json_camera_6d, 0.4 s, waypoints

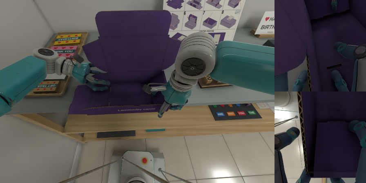R 114 49 391, 0 56 83, 67 -61 42, 47, tips 0 -51 123, 65 0 122, 0 9 124, -9 0 124. L -125 -50 449, 90 26 33, 20 42 -88, 62, tips 0 38 123, 38 0 123, 0 -38 123, -37 0 123. Base. Head 3 56. Camera 1184, 0 -57 -82
{"right": {"position": [0.114, 0.049, 0.391], "rotation": [-0.743, -0.555, 0.374, 0.669, -0.614, 0.418], "gripper": 0.047, "thumb": [0.000, -0.051, 0.123], "index": [0.065, 0.000, 0.122], "middle": [0.000, 0.009, 0.124], "ring": [-0.009, 0.000, 0.124]}, "left": {"position": [-0.125, -0.050, 0.449], "rotation": [0.376, -0.866, -0.330, 0.202, 0.424, -0.883], "gripper": 0.062, "thumb": [0.000, 0.038, 0.123], "index": [0.038, 0.000, 0.123], "middle": [0.000, -0.038, 0.123], "ring": [-0.037, 0.000, 0.123]}, "base": [0.000, 0.000, 0.000], "head": [0.044, 0.970]}

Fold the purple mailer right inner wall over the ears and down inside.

{"right": {"position": [0.113, 0.049, 0.392], "rotation": [-0.742, -0.556, 0.376, 0.671, -0.613, 0.418], "gripper": 0.002, "thumb": [0.000, -0.015, 0.114], "index": [0.007, 0.000, 0.113], "middle": [0.000, -0.028, 0.087], "ring": [0.027, 0.000, 0.087]}, "left": {"position": [-0.127, -0.043, 0.455], "rotation": [0.370, -0.864, -0.341, 0.199, 0.432, -0.880], "gripper": 0.062, "thumb": [0.000, 0.038, 0.123], "index": [0.035, 0.000, 0.123], "middle": [0.000, -0.038, 0.123], "ring": [-0.060, 0.000, 0.122]}, "base": [0.000, 0.000, 0.000], "head": [0.044, 0.970]}
